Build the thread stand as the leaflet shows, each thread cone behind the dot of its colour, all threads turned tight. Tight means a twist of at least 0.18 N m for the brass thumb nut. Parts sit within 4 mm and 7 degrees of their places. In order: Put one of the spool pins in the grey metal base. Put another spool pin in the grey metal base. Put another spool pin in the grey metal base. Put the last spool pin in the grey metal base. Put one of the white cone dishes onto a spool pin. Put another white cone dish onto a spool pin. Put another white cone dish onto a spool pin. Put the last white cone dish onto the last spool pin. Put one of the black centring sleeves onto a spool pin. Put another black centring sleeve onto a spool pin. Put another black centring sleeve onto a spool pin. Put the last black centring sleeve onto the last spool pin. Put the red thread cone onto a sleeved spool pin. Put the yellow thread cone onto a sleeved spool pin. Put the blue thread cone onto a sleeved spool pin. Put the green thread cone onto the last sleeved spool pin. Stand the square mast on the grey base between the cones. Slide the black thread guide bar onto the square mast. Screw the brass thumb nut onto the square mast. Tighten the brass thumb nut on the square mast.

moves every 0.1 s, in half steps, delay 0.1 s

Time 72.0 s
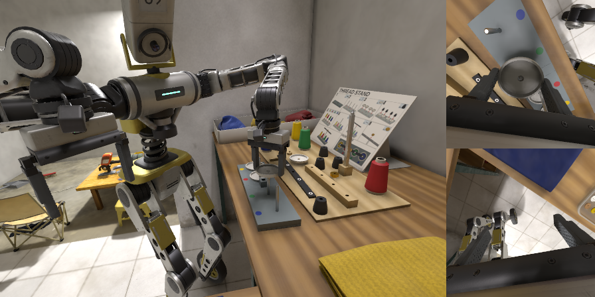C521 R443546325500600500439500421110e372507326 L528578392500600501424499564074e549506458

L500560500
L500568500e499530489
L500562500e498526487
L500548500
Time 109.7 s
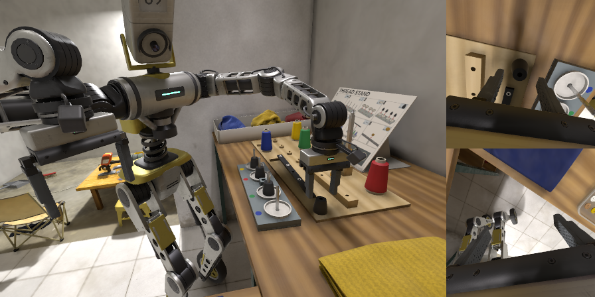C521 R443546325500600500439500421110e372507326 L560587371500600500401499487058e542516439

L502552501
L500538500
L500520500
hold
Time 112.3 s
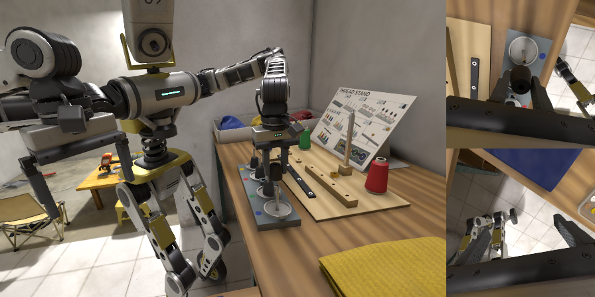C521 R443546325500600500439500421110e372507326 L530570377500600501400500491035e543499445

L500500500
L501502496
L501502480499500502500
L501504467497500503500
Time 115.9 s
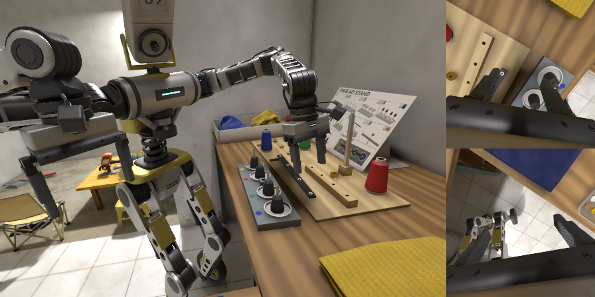C521 R443546325500600500439500421110e372507326 L561568377515598485413506451072e547499456

L591500519488466490500
L592500518488468490500
L593500520488468490500
L593500520486468488500
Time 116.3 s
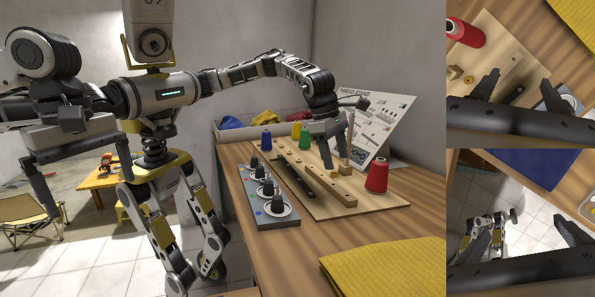C521 R443546325500600500439500421110e372507326 L578568381525595482426507433072e549501460

L593500520486468488500
L591502519486468488500
L591500519486468491500
L590500521488468490500
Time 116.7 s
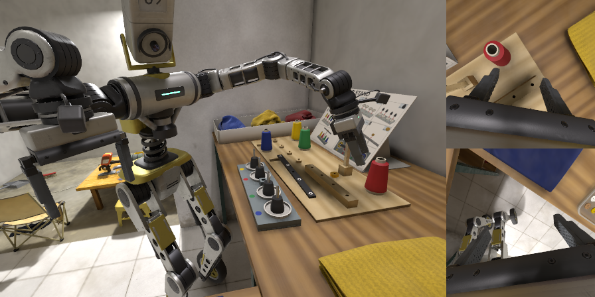C521 R443546325500600500439500421110e372507326 L598568385537591480445504417072e550504461

L578500519488472490500
L564498514491478492500
L535498508495486496500
L512500502
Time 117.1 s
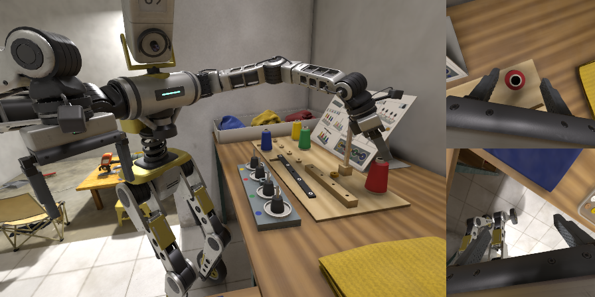C521 R443546325500600500439500421110e372507326 L613568389546587481461500408072e550507459

hold
hold
hold
hold
L498518499
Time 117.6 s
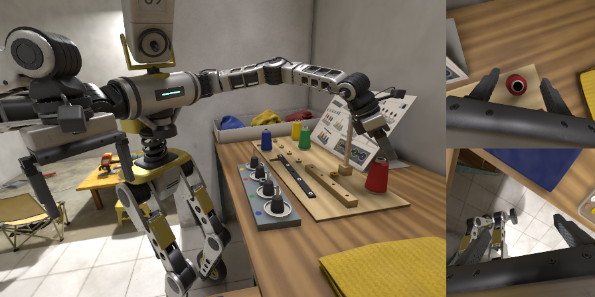C521 R443546325500600500439500421110e372507326 L614568389546587481462500407072e550507459

L497538500
L499558502
L500562500
L500564500e501528490
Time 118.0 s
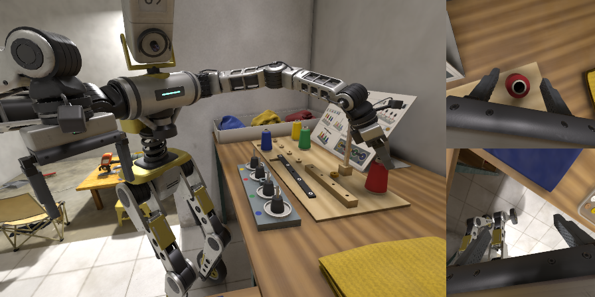C521 R443546325500600500439500421110e372507326 L614578389546587481462500407072e550513458

L500556500e496524489
L500542500
L500528500
L500512500
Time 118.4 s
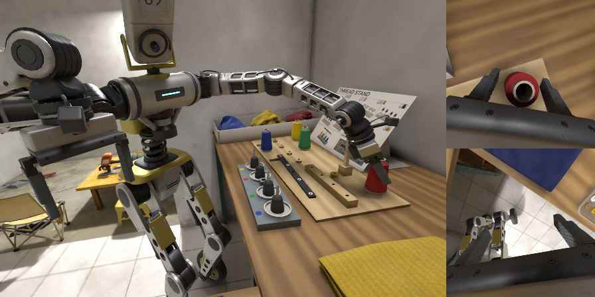C521 R443546325500600500439500421110e372507326 L614588389546587481462500407072e549517455

hold
hold
L500500500498500499460
L500500500498500499460
L500500500500500500460
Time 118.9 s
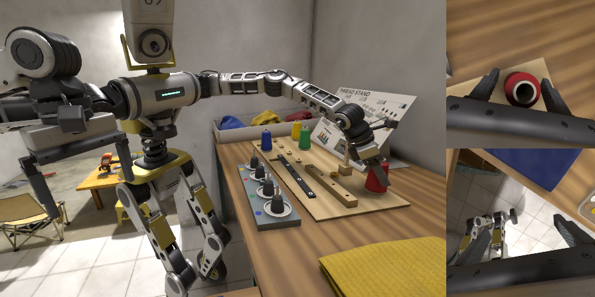C521 R443546325500600500439500421110e372507326 L614589389547586481462500407050e549517456

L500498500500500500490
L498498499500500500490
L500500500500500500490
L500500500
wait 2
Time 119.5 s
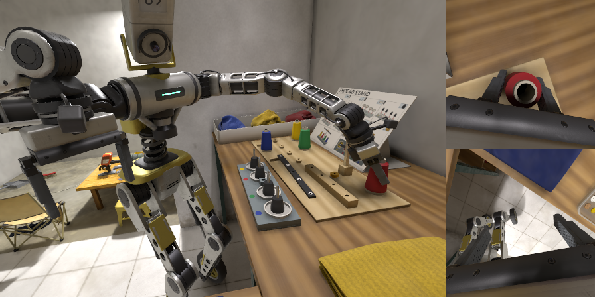C521 R443546325500600500439500421110e372507326 L614589389547586481462500407049e549517456

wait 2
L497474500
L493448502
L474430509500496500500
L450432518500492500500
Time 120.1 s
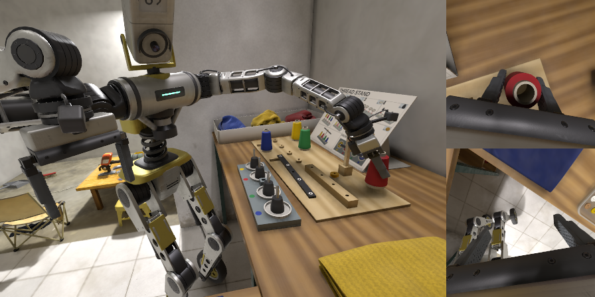C521 R443546325500600500439500421110e372507326 L611579390547586481463500407050e550511460

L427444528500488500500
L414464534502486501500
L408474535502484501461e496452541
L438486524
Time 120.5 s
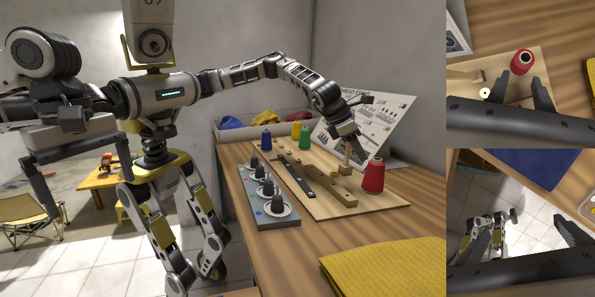C521 R443546325500600500439500421110e372507326 L594570396549586486472500404033e550499470

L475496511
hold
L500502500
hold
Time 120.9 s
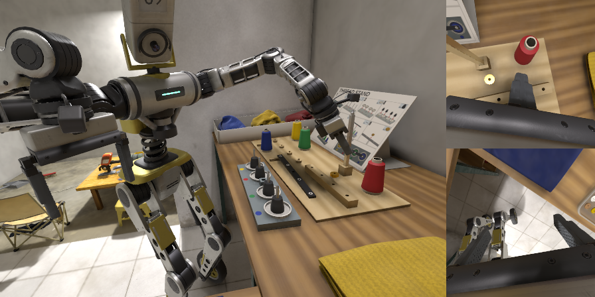C521 R443546325500600500439500421110e372507326 L591569398549586487474500404000e550498471

L504500498500500500540
L525498492500504500540
L547496482500508500540
L569496471500512500538
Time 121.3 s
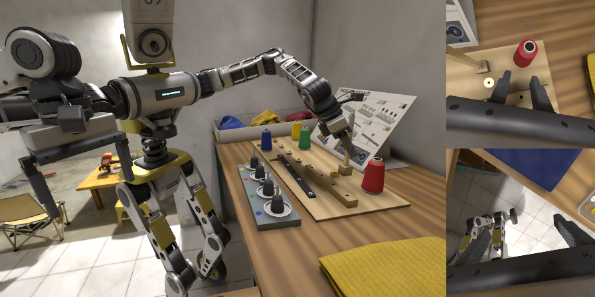C521 R443546325500600500439500421110e372507326 L596569396548586485471500404043e550499470

L578496469500514500500
L570494473500512500500
L551494480500508500500
L527498489
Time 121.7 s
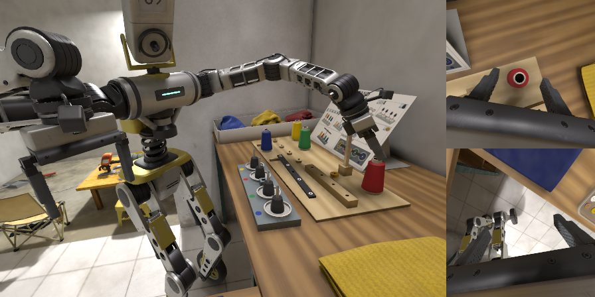C521 R443546325500600500439500421110e372507326 L610568390546587482463500407072e550505461

L510500498500502500500
hold
hold
L500518500
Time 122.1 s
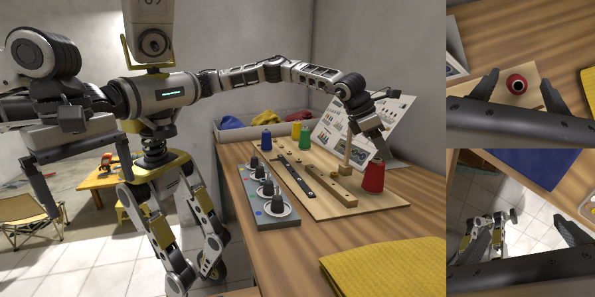C521 R443546325500600500439500421110e372507326 L611568390546587481462500407072e550505461

L500540500
L500558500
L500562500
L498562499
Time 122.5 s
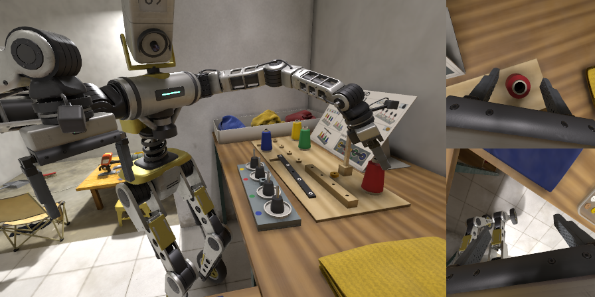C521 R443546325500600500439500421110e372507326 L611578390546587481462500407072e550511459

L500556500
L500542500
L500528500
L500514500
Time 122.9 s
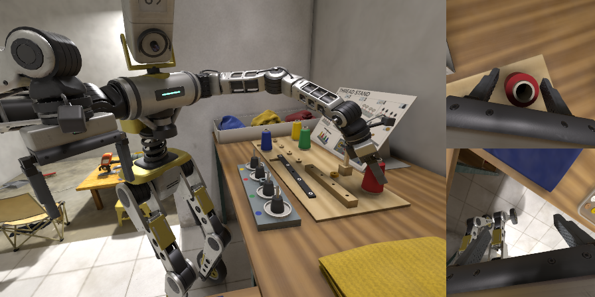C521 R443546325500600500439500421110e372507326 L611588390546587481462500407072e550516457

hold
hold
L500500500500500500460
L500500500500500500460
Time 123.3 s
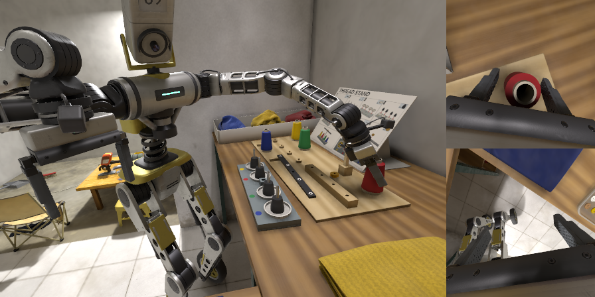C521 R443546325500600500439500421110e372507326 L611588390546587481462500407057e549516457

L500500500500500500460
L500500500500500500490
L500500500500500500490
L500500500500500500490
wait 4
L496470502
L489442504500498500500
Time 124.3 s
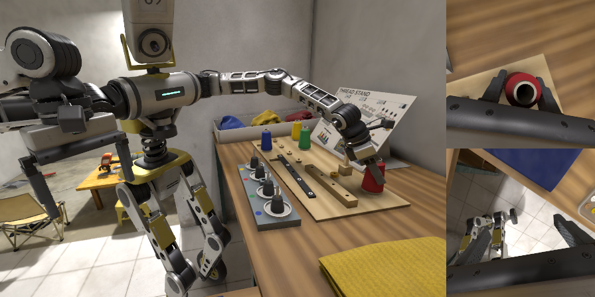C521 R443546325500600500439500421110e372507326 L611587390546587481462500407049e550515458

L467424511500494500500e504436532
L439430522500490500500
L418444533500486500500
L403462538500484500500
